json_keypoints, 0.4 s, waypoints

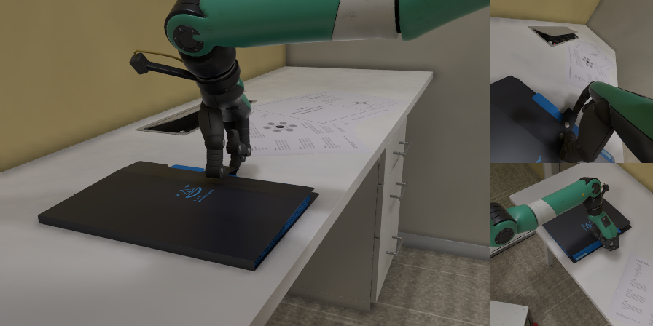R 573 399 767, -11 1 -99, 77 -63 -10, 27, tips 24 26 134, 24 93 139, 8 54 81. Camera -157 625 1042, 89 -31 -32, -34 -94 -3
{"arm": {"points": [586.9, 397.5, 886.0, 555.2, 413.8, 769.0, 591.6, 384.2, 764.5], "thumb": [23.9, 26.2, 134.1], "index": [23.8, 93.1, 138.8], "middle": [8.4, 54.2, 80.8]}}

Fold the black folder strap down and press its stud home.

{"arm": {"points": [579.3, 396.9, 886.4, 563.0, 407.5, 767.2, 584.9, 389.6, 765.9], "thumb": [25.0, 31.3, 131.8], "index": [25.3, 85.5, 134.0], "middle": [8.4, 55.2, 78.8]}}
